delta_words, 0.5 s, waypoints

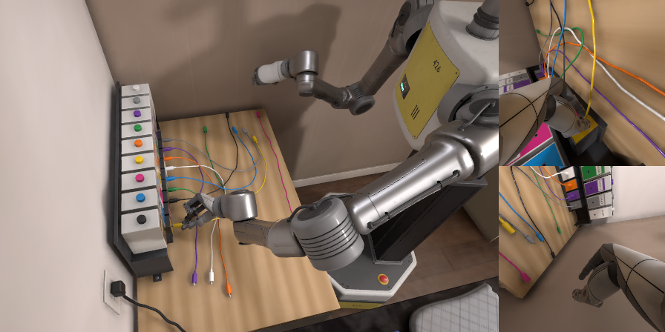R 83 784 1005, -14 74 66, -98 0 -21, 11, tips 15 31 134, 16 70 136, 7 47 80, -11 44 71. L -158 910 468, -77 51 -37, 22 -34 -92, 0, tips 17 -39 134, 18 -58 136, 7 -47 80, -11 -44 71. Base. Camera 966, 4 79 61, 100 -4 0

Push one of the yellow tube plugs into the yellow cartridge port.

R right 0t500500500i500500500m500500500r500500500 L left 6 up 3 near 2 tipaway 0 open 1t501488497i502513496m500500494r500500495 B500500500
